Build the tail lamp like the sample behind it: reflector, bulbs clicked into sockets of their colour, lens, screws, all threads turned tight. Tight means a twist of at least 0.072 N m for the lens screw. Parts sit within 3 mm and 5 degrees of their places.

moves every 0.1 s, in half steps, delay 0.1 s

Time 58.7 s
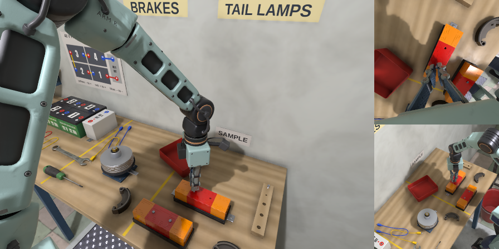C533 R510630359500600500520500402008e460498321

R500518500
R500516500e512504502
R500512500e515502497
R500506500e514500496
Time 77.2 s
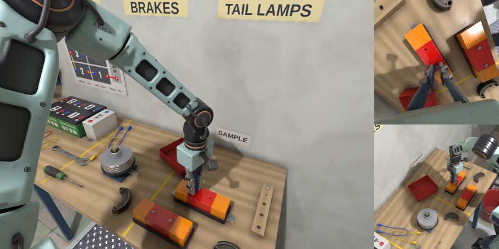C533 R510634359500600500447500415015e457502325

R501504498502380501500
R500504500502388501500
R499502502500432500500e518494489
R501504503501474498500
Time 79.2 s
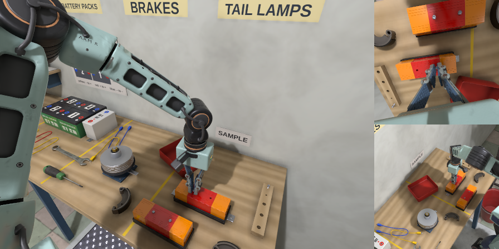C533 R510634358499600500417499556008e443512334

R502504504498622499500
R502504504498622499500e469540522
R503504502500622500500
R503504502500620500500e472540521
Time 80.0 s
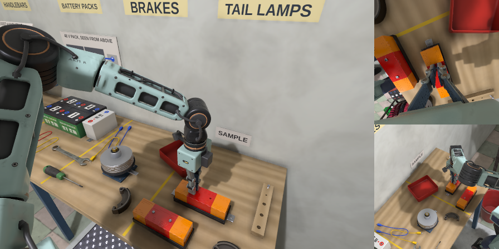C533 R510634359500600500572500569007e432527342

R503504499500620500500
R503504499497624501500e483538513
R501504498497622501500
R501504498497620501500e485534510
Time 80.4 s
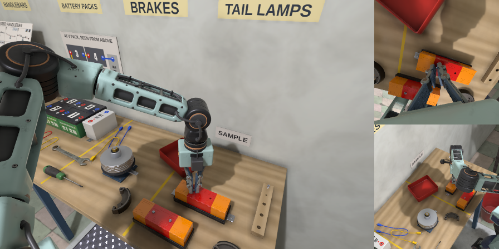C533 R510634359500600500599500488007e429534344

R501504498498612499500
R501504498498572499500
R500504500500528500500
hold
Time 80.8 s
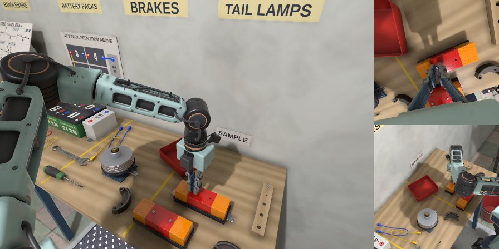C533 R510634359500600500579500439007e427537345

hold
R500500500500474500510e500500500
R500496500500444500508
R500496500500416500500e506480494
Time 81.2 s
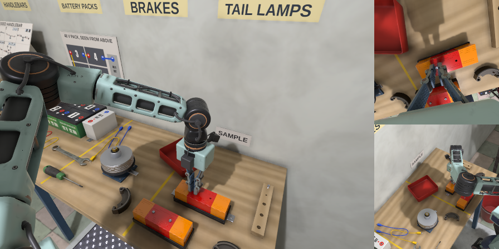C533 R510634359500600500589500455017e427536345

R500496500500394500500
R500498500500388500500e512470491
R500498500503386499500e512472491
R500500500503384499500
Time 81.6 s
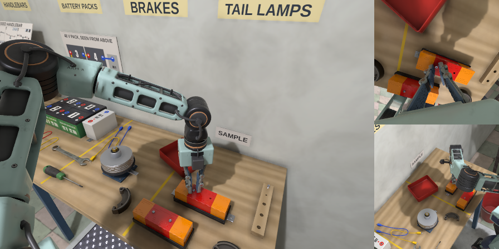C533 R510633359500600500594500534016e430530343

R500500500500384500500e516468488
R500500500500386500500
R500500500500384500500e519468488
R501500498503384499500
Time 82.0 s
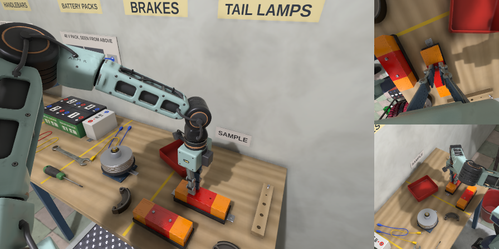C533 R510633358500600500535500594016e434523340

R500500500503384499500e521468484
R500500500500384500500
R500500500500384500500
R500500500500384500500e527468481
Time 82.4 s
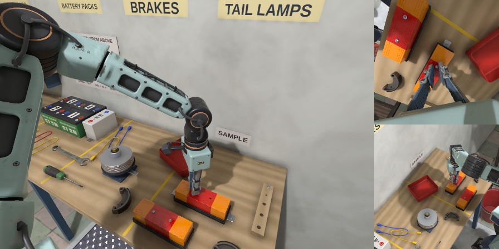C533 R510634359500600500452500588016e440515336

R500500500501384498500
R499500502501386498500e527472481
R500500500500384500500
R501502498500384500500e534474480
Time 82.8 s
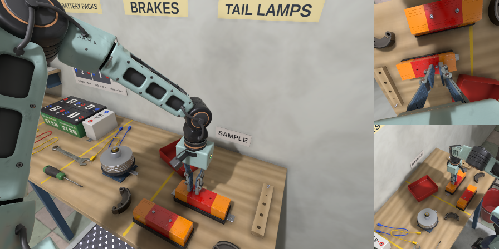C533 R510634358500600500402500520016e446509332

R500504500502384501500
R500504500502384501500e534478480
R500504500500392500500
R499504502500432500500
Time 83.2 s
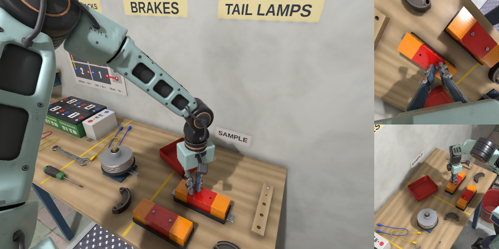C533 R510634358500600500420500440015e453504328

R498504503500476500500
hold
hold
R499504502502528501492
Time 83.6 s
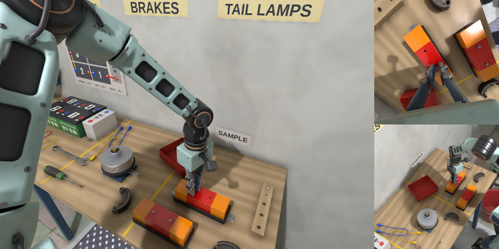C533 R510634358500600500427500431015e454504327

R499504502500558500492
R498504499499588502485e469520522
R502502501500608500500
R502502501500616500500
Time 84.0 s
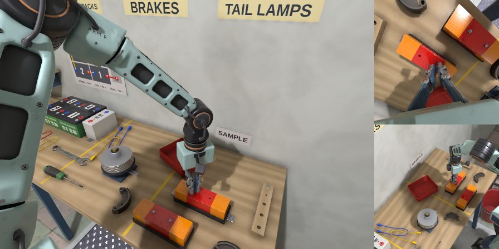C533 R510634358500600500402500482008e449507330

R502502501498620499500e463532525
R502502501497620501500
R502502501500616500500e465538526
R502502501500618500500
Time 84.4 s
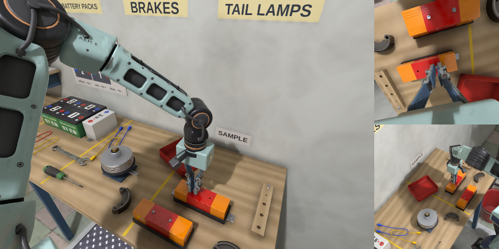C533 R510634358500600500423499564008e442513335

R502502501498616499500
R502502501498618499500e470538520
R502502501500618500500
R502502501500618500500e475540520
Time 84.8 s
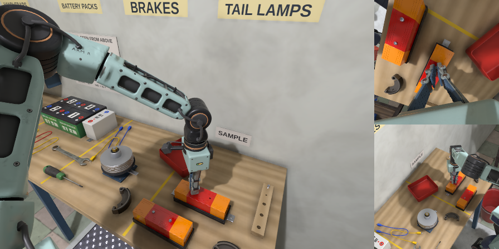C533 R510634358500600500498500600008e436520339

R502502501499618502500
R502504501497618501500e478540518
R502504501498618499500
R502504501498618499500e479536513
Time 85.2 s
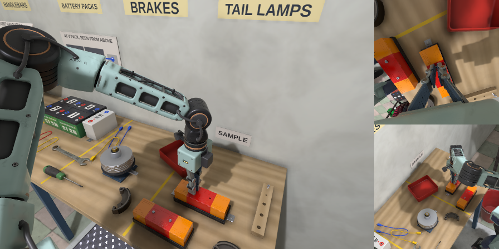C533 R510634358500600500575500567008e432527342

R502504501500618500500e483536513
R502504501500618500500
R502504501498618499500e485534510
R503504499497618501500e487536511
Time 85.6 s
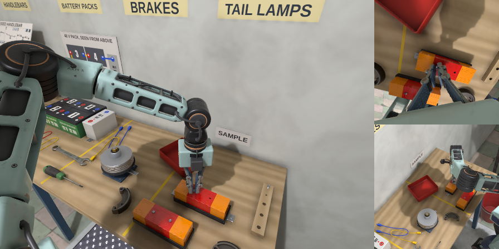C533 R510634358500600500599500487008e428534344

R503504499500610500500
R502504501500570500500
hold
hold
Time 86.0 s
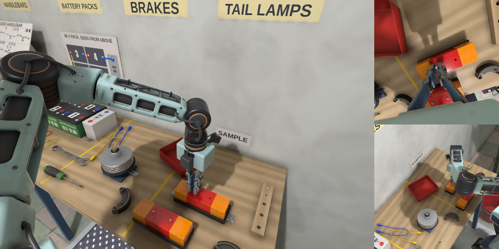C533 R510634359499600500579500439007e428537345

hold
R500504500500500500518
hold
hold
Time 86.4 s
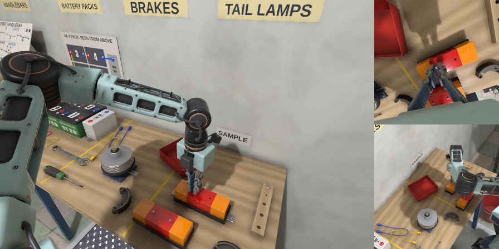C533 R510634358500600500579500439013e428537345

R500504500
hold
hold
R502494501500498500500e497504501
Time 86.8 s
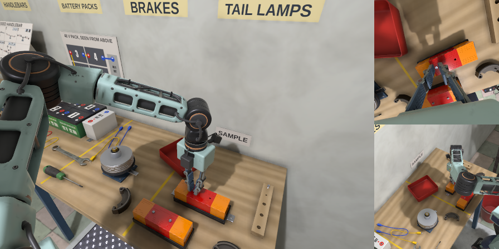C533 R510634358500600500579501439023e428537345

R506474501500492500500e499494497
R523464504500472500500e517484498
R547472506501444498500e546480503
R570486510501422498500e567484508
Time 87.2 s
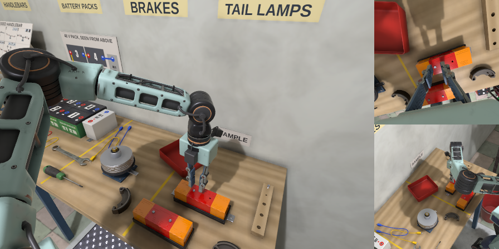C533 R515628359500600500590500457026e432534345

R583496513500406500500e582488510
R587498513500398500500e588492507
R589500514503392499500e591494501
R589500514503394499500e587496497
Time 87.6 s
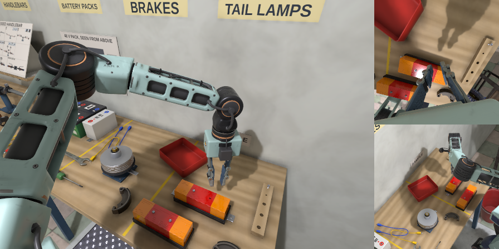C533 R534628362499600499595501530026e451533347

R590498512503394499500e589500493
R590498512503394499500e589504489
R590500512503394499500e589508486
R585500512502398497500e583510483
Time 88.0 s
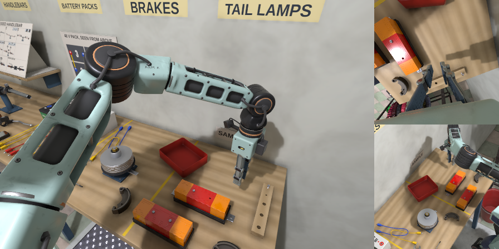C533 R553628365499600499546501589026e471534345

R583500513502404497500e581512479
R575500510503412499500e576516476
R566500510503422499500e566518478
R555506508503432499500e558522480
